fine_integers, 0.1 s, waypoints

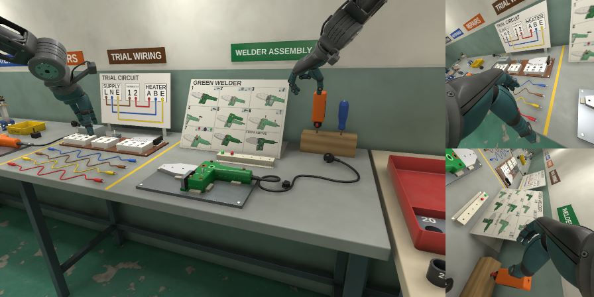R 274 -375 246, 38 -33 -87, 66 75 0, 56, tips 15 11 124, 24 82 125, 7 83 126, -10 40 66. L 223 300 195, 5 -14 -99, -97 -25 -1, 96, tips 15 12 123, 21 -106 124, 4 -106 125, -13 -107 122. Base. Camera -571 6 399, 93 -10 -36, -13 -99 -4
27399,-37461,24631,9332,24724,-2431,5638,1511,1113,12445,2373,8239,12526,656,8262,12554,-1005,4026,6578,22266,30001,19457,24078,-18728,1937,9600,1505,1197,12309,2111,-10565,12424,397,-10618,12530,-1256,-10691,12154,0,0,0

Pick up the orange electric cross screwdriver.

31153,-43290,23925,6857,24452,-2153,5626,1518,1122,12447,2370,8245,12523,652,8267,12550,-1005,4026,6587,22236,30028,19519,24090,-18729,1927,9600,1503,1195,12310,2112,-10562,12425,397,-10616,12531,-1257,-10691,12154,-20,-19,1
